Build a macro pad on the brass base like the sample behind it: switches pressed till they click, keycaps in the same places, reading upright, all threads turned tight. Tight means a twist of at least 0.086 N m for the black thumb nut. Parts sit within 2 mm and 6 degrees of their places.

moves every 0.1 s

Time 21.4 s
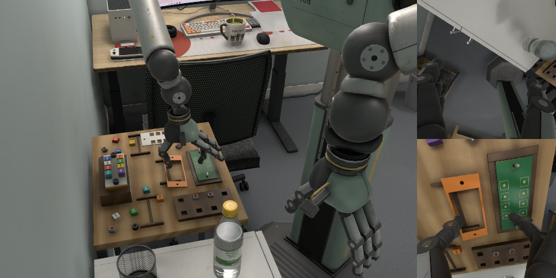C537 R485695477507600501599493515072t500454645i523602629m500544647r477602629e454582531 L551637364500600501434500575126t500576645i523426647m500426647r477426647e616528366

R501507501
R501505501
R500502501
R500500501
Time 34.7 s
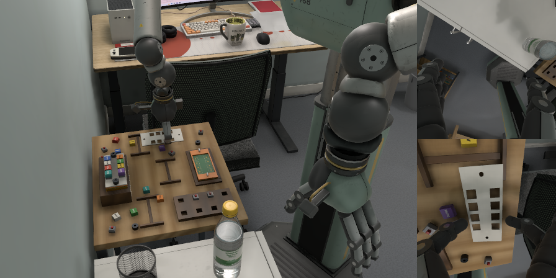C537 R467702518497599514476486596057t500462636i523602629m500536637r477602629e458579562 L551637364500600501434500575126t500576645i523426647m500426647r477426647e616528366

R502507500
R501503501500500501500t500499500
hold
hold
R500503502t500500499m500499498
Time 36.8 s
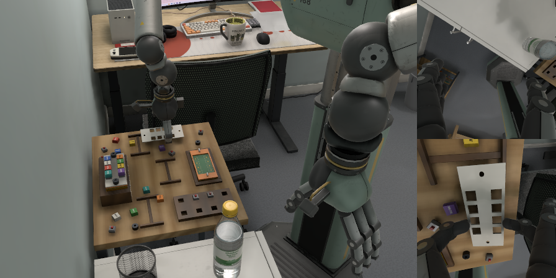C537 R469699517497599514478486596048t500466631i523590639m500531631r477590639e457579561 L551637364500600501434500575126t500576645i523426647m500426647r477426647e616528366

R515494477498522500500r500500499
R514497479496536500500i500498501r500499500
R518497475495543501500i500496502r500497502e498504490
R523497467494544502500r500494503
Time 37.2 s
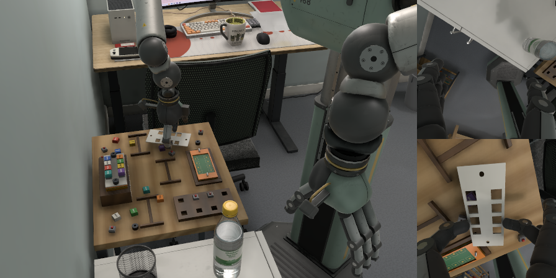C537 R475697506502600509524490597048t500466631i523589640m500531631r477588640e456581556 L551637364500600501434500575126t500576645i523426647m500426647r477426647e616528366

R525497462495544502500t500504498i500496502
R526497462496544503500i500495502m500494499r500497501
R525496462496544504500i500495502r500499501
R524497464497543504500
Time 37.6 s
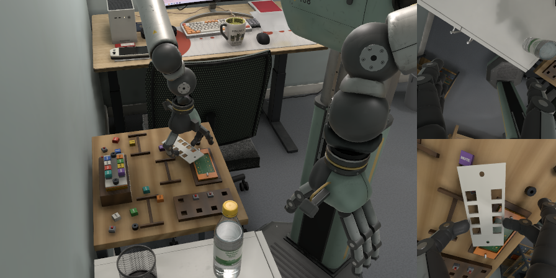C537 R486696489501600501578499562048t500466630i523583642m500531631r477583643e456587546 L551637364500600501434500575126t500576645i523426647m500426647r477426647e616528366

R521497470498536504500e501513463
R516497478499527503500e501508469
R509498488499515502500
hold
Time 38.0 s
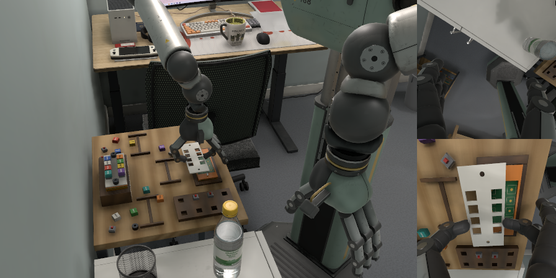C537 R493695479497600500596503526048t500466630i523582643m500531632r477583643e456591533 L551637364500600501434500575126t500576645i523426647m500426647r477426647e616528366

hold
hold
hold
R507501502500501499500
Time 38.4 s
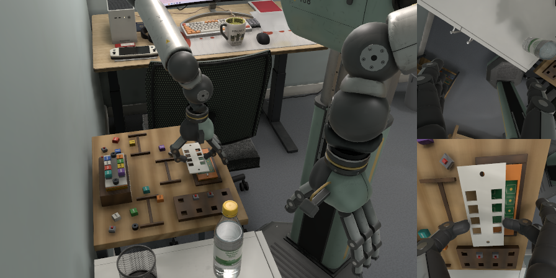C537 R493695479497600500597503526048t500466630i523582643m500531632r477583643e456592533 L551637364500600501434500575126t500576645i523426647m500426647r477426647e616528366

R513503503501502498500
R515504504
R514505504500501499500
R509505503
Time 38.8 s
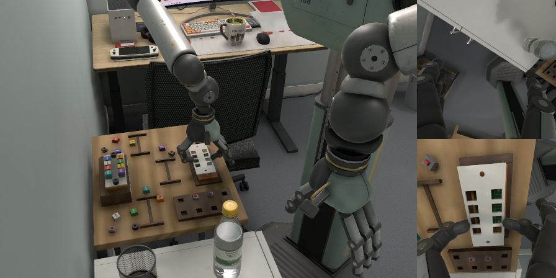C537 R499697480499600500597501524048t500466630i523582643m500531632r477583643e457594532 L551637364500600501434500575126t500576645i523426647m500426647r477426647e616528366

R503504501500500499500
R500502501
hold
hold
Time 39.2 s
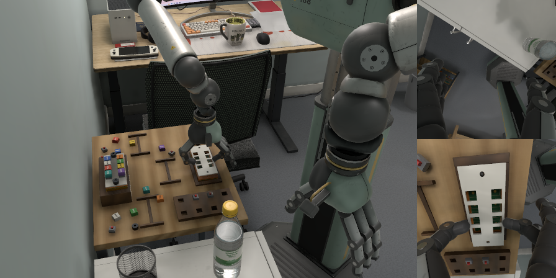C537 R499698480500600501597500524048t500466630i523582643m500531632r477583643e458595532 L551637364500600501434500575126t500576645i523426647m500426647r477426647e616528366

hold
R500504501500500501500
R500508500
R501508500
